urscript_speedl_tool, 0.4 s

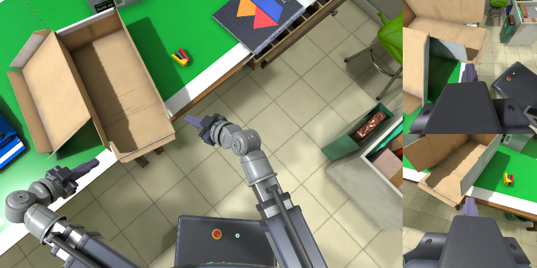R -37 975 309, -61 64 46, 60 0 80, 0. L -316 982 175, 49 67 56, 75 0 -66, 0. Camera 1082, 0 97 26, 100 0 0

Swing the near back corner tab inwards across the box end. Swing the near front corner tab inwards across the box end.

speedl(in_tool([0.068, -0.015, 0.081, 0.00, 0.00, 0.00]), a=5) # right
rq_move(255) # right
speedl(in_tool([0.060, -0.057, 0.070, 0.00, 0.00, -0.01]), a=5) # left
rq_move(254) # left
